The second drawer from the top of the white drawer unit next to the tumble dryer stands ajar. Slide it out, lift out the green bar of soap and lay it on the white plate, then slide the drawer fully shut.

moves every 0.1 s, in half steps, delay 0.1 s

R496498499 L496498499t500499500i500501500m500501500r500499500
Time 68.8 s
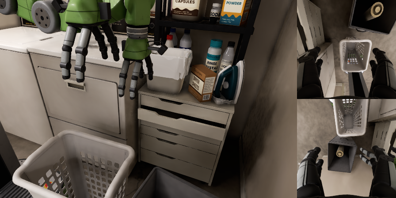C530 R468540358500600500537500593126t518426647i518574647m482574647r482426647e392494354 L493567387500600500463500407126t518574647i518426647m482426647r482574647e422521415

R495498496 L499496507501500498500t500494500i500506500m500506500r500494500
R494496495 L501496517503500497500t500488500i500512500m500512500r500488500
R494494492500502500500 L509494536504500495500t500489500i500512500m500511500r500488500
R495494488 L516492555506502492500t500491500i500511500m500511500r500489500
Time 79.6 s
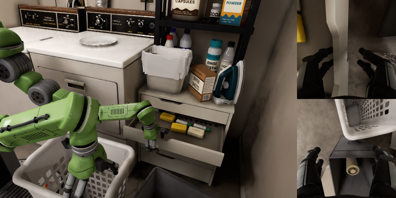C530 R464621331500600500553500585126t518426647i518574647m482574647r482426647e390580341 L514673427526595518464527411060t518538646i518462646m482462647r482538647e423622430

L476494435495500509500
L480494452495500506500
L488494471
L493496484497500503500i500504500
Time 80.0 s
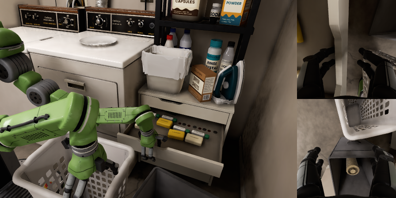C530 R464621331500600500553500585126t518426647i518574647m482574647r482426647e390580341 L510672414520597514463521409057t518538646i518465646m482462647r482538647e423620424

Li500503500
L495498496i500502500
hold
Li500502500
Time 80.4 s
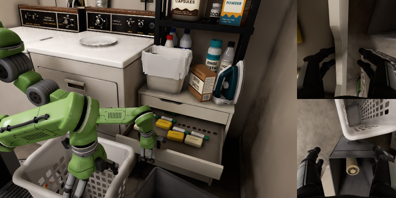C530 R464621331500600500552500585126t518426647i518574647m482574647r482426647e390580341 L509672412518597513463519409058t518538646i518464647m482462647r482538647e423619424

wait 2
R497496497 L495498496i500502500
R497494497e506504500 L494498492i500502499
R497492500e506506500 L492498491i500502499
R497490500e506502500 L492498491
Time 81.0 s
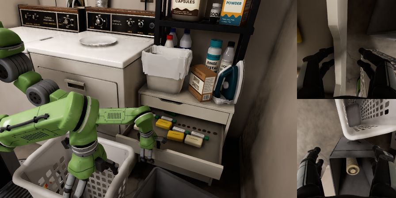C530 R464621331500600500552500585126t518426647i518574647m482574647r482426647e391580341 L509672411518597513463519409060t518538646i518462647m482462647r482538647e423619423

R497486500 L495494493
R496486499 L495484496
R496484499 L497470500
R497482500 L500456506504502498500i500504500
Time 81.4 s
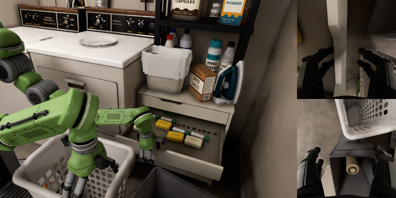C530 R464619331500600500553500585126t518426647i518574647m482574647r482426647e391579341 L508671410518597513463519409061t518538646i518461646m482462647r482538647e423619423

R497480500 L505444512510502495500i500502500m500501499
R497478500 L515436523518506491500i500499500
R496478499 L523430535525508489500t500503500i500495500m500497500r500503500
R498474499 L531428544532510487500t500508500i500490500m500491500r500508500
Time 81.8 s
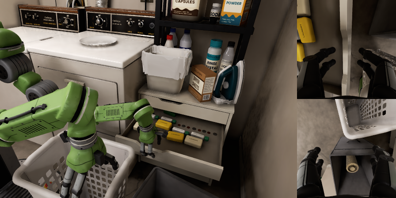C530 R464615331500600500552500585126t518426647i518574647m482574647r482426647e391576341 L510661412522596519462526411058t518538646i518464646m482463646r482538647e423616422

R498472499 L536432551536510486500t500513500i500485500m500486500r500513500
R497470500 L540434555536512486500t500516500i500483500m500483500r500517500
R497470500e506484500 L542436556534512484500t500517500i500482500m500482500r500518500
R497470500 L542438559534510484500t500518500i500482500m500482500r500518500
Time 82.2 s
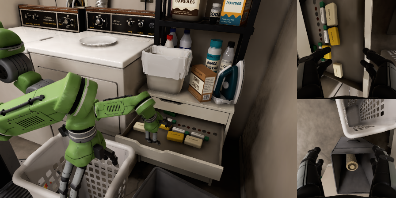C530 R464609331500600501553500585126t518426647i518574647m482574647r482426647e392571341 L518646423533586538459549423085t518551646i518450646m482450647r482550647e425611421

R497472500 L543440560534510484500t500515501i500482500m500482500r500518500
R497474500 L546442560534512484500
R497476500 L546444560534512484500t500507500
R496478499 L546446560534512484500t500504499
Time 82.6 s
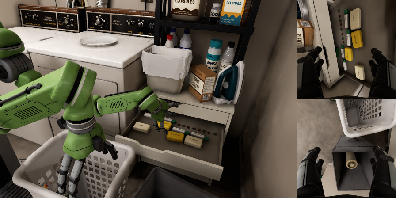C530 R465604331500600501552500585126t518426647i518574647m482574647r482426647e392566341 L528633437545571555460570441126t518571647i518428646m482427647r482573647e427607422

R496480499 L548444561535512483500t500501499
R496482499 L546446563534512484500
R497482500 L548448564534512484500
R497486500 L548448564534512484500
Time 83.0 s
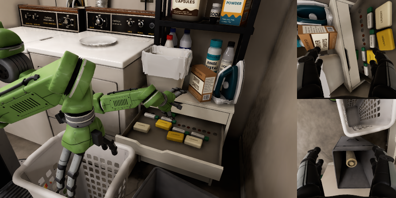C530 R465599331500600500553500585126t518426647i518574647m482574647r482426647e392562341 L539622450556550566464586465126t518574646i518426646m482426647r482574647e430605426

R497486500 L546452560534512484500
R496490499 L542454556531510485500
R496492499 L535458548527510486500
R496494499 L526468535519508490500
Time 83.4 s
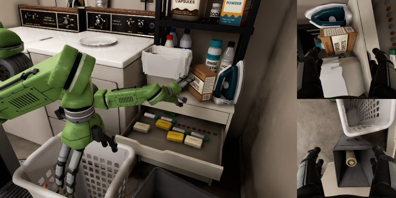C530 R465597331500600500552500585126t518426647i518574647m482574647r482426647e393560341 L550611463565527571472595489126t518574646i518426646m482426647r482574647e432602431

L513482522511504493500
L504490508
L497494500501502498500
hold
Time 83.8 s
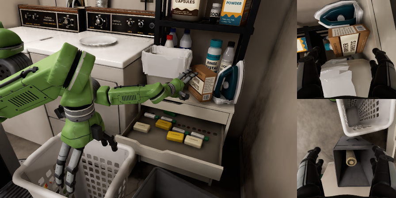C530 R465596331500600500553500585126t518426647i518574647m482574647r482426647e393559341 L554606469569518570476597499126t518574646i518426646m482426647r482574647e434599433

hold
R496498499
hold
L494496500
hold
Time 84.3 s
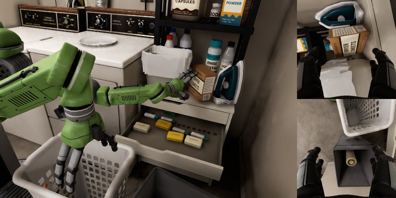C530 R465596331500600500552500585126t518426647i518574647m482574647r482426647e393559341 L554606468569517570476597500126t518574646i518426646m482426647r482574647e434600434

hold
L494496500
hold
hold
Lt500502499i500498499m500498499r500501499
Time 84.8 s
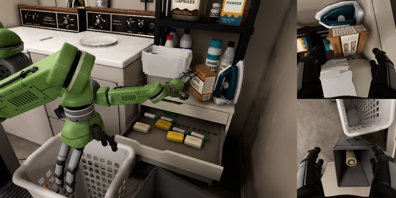C530 R465596331500600500553500585126t518426647i518574647m482574647r482426647e393559341 L554606469569517570476597500126t518574646i518426646m482426647r482574647e433601434

Lt500509495i500491495m500491495r500509495
Lt500519489i500481489m500481489r500519489
Lt500523484i500476485m500476485r500524484
Lt500518486i500480486m500480486r500520486
Li500488491
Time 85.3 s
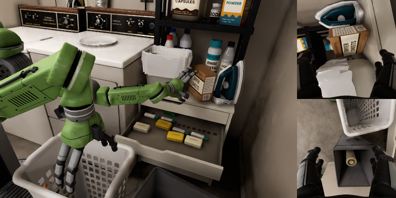C530 R465596331500600500553500585126t518426647i518574647m482574647r482426647e393559341 L554606469569517570476597500126t518592636i518410637m482409638r482590638e433601434

hold
hold
hold
hold
hold
hold
Le504460498
Le504452498
Le504448498
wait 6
L497496500
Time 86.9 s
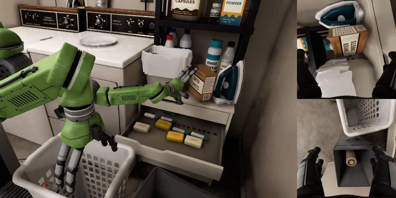C530 R465596331500600500553500585126t518426647i518574647m482574647r482426647e393559341 L554606469569517570476597500126t518601627i518399629m482398629r482602629e433601434

Le505460497
L496494499
L494496498
L494496498
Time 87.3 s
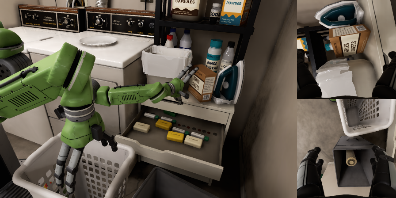C530 R465596331500600500552500585126t518426647i518574647m482574647r482426647e393559341 L554606469569517570476597500126t518601627i518399629m482398629r482602629e434600434

hold
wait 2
R496504499 L494500500
R496514499e503518500 L494512500e501510498
R496530499e503534500 L496528499e503522497
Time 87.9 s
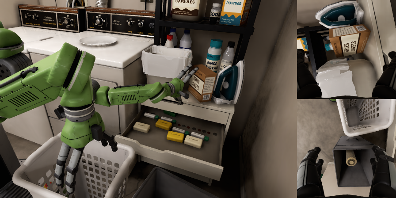C530 R465596331500600500552500585126t518426647i518574647m482574647r482426647e393559341 L554606469569517570476597500126t518601627i518399629m482398629r482602629e433601434

R496546499e503548500 L496544499e503534497
R496546499e503550500 L496544499e501536498
R496540499e503544500 L496540499e501534498
R494536500e503538500 L496534499e504532498
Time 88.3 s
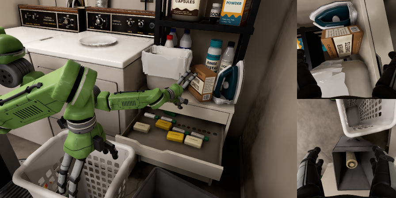C530 R465605331500600500553500585126t518426647i518574647m482574647r482426647e393568341 L554615469569517570476597500126t518601627i518399629m482398629r482602629e433608434

R494538500e503542500 L496536499e504536498
R497540500e503544500 L496540499e501538498
R497540500e503544500 L496538499e501536498
R496538499e503540500 L494534500e501534498
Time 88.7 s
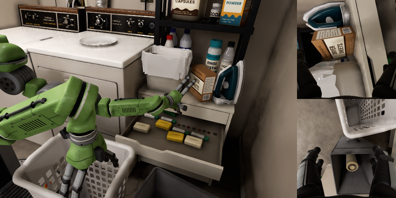C530 R465613331500600500553500585126t518426647i518574647m482574647r482426647e393577341 L554623468569517570476597500126t518601627i518399629m482398629r482602629e433616434

R496528499e503532500 L494524500e503530500
R496514499e503518500 L496512499e504520498
L496500499e505508497
hold
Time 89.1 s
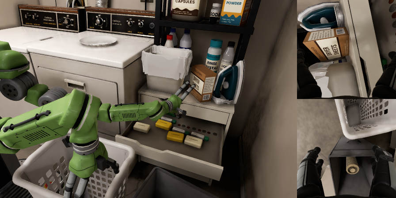C530 R465620331500600500553500585126t518426647i518574647m482574647r482426647e393583341 L554630469569517570476597500126t518601627i518399629m482398629r482602629e433623434

hold
hold
L494504500501500498500t500498502i500503502m500503502r500498502
L496510502t500492506i500509505m500509505r500491505
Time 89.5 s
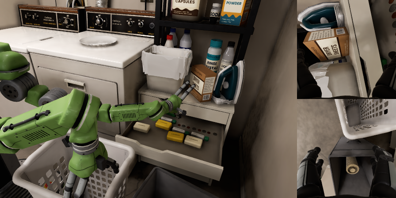C530 R465619331500600500553500585126t518426647i518574647m482574647r482426647e393583341 L554629468569517570476597499126t518601627i518399629m482398629r482602629e434624434

L496518502503500497500t500488510i500513509m500513509r500487508
L495524503502502494500t500489509i500513509m500513509r500489507
L493532502504502493500t500488509i500511508m500512508r500489507
L493534505504502493500t500494504i500508505r500493504
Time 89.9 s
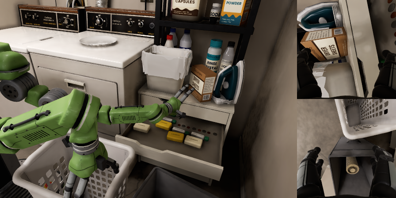C530 R465619331500600500553500585126t518426647i518574647m482574647r482426647e393583341 L554633469570515570478598501126t518590637i518410637m482410637r482591636e433627434

L495532506504502493500t500495503i500506503m500506504r500494504
L495530509502504491500t500497502r500496503
L497526510502504491500t500497502i500502501r500497503
L497522513505502491500t500494502i500513505m500513505r500490504
